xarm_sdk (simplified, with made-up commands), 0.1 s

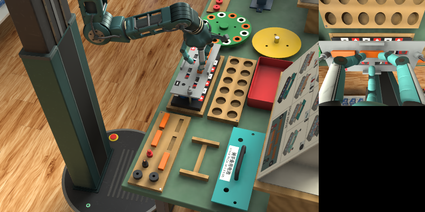R 372 87 110, 1 0 -100, -60 -80 0, 35, tips 0 -25 152, 23 13 153, -22 13 153. Base. Camera 563 -1014 1114, -21 64 -74, 97 22 -8
arm.set_servo_cartesian([371.6, 86.6, 110.5, -179.8, -0.2, -36.5])
arm.set_gripper_position(203)
arm.move_thumb(0.0, -25.5, 152.4)
arm.move_index(23.1, 13.3, 152.8)
arm.move_middle(-22.3, 12.9, 152.6)
base.move(0.0, 0.0, 0.0)

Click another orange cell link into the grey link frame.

arm.set_servo_cartesian([371.6, 86.6, 100.4, -179.9, 0.1, -36.4])
arm.set_gripper_position(201)
arm.move_thumb(0.0, -25.9, 152.9)
arm.move_index(22.5, 12.9, 152.9)
arm.move_middle(-22.3, 13.1, 152.5)
